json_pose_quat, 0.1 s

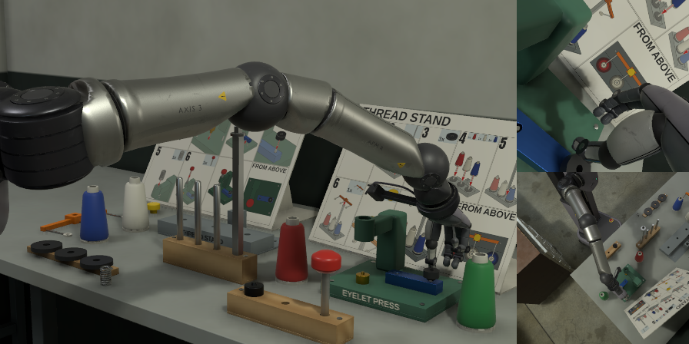R 607 -505 57, 0 1 -100, 95 -30 0, 34, tips 20 18 104, 20 64 105, 5 65 105, -9 34 55. Base. Camera -644 -742 461, 89 40 -20, 41 -91 1
{"arm": {"position": [0.607, -0.505, 0.057], "rotation": [0.002, -0.807, -0.590, -0.004], "gripper": 0.034, "thumb": [0.020, 0.018, 0.104], "index": [0.020, 0.064, 0.105], "middle": [0.005, 0.065, 0.105], "ring": [-0.009, 0.034, 0.055]}, "base": [0.000, 0.000, 0.000]}

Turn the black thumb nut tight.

{"arm": {"position": [0.590, -0.516, 0.055], "rotation": [0.001, -0.807, -0.590, -0.003], "gripper": 0.033, "thumb": [0.012, 0.018, 0.104]}}
